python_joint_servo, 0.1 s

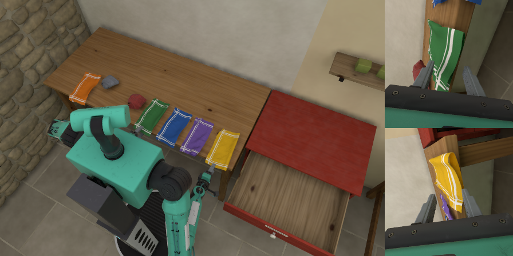R joints -37 17 -9 114 -68 -15 170, 394 -274 827, 95 0 -31, -31 0 -95, 49. L joints 10 52 -78 107 -61 -64 28, 433 268 799, 95 0 -30, -30 -2 -95, 56. Torso joints 766. Base. Camera -223 -525 2385, 45 27 -85, 47 -88 -4
right.servo_j([-0.647, 0.297, -0.152, 1.995, -1.179, -0.255, 2.968])
right.gripper.move(0.049)
left.servo_j([0.182, 0.906, -1.367, 1.861, -1.071, -1.125, 0.485])
left.gripper.move(0.056)
torso.move(0.766)
base.move(0.000, 0.000, 0.000)

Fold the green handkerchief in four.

left.servo_j([0.194, 0.903, -1.359, 1.855, -1.057, -1.111, 0.479])
